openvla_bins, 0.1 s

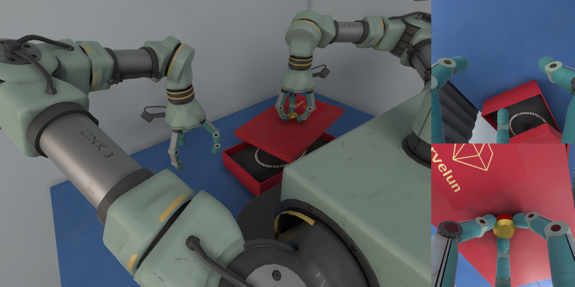R 231 -86 771, 5 79 61, -16 61 -78, 25, tips 0 -19 146, 19 12 146, -17 10 146. L -61 20 662, 10 81 58, -53 -45 72, 100, tips 0 58 147, 50 -29 147, -50 -29 147. Base. Camera 539, -9 -80 -59

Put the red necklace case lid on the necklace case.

123 136 123 130 139 136 18 128 128 128 128 128 128 128 128 128 128 128 128 128 128 128 180 128 128 128 128 128 128 128 128 128 128 128 128
